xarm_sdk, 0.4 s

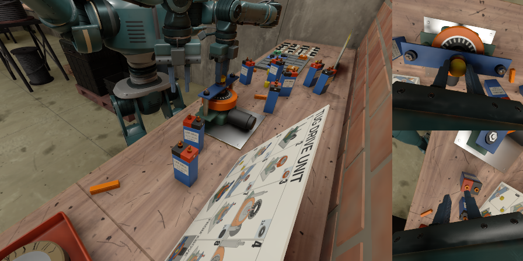R 383 -57 1083, 0 0 -100, 54 84 0, 27. L 331 155 1042, 0 0 -100, -24 97 0, 31. Base. Camera 789 -303 1315, -62 46 -64, 59 80 1
right.set_servo_cartesian([383.3, -57.2, 1083.1, 179.7, 0.0, 147.5])
right.set_gripper_position(212)
left.set_servo_cartesian([330.8, 154.6, 1042.2, -180.0, 0.0, -166.0])
left.set_gripper_position(238)
base.move(0.0, 0.0, 0.0)

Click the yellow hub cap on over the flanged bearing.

right.set_servo_cartesian([383.3, -57.1, 1082.9, 179.7, 0.0, 147.5])
left.set_servo_cartesian([331.0, 154.6, 1028.1, -180.0, 0.0, -166.0])
left.set_gripper_position(2)
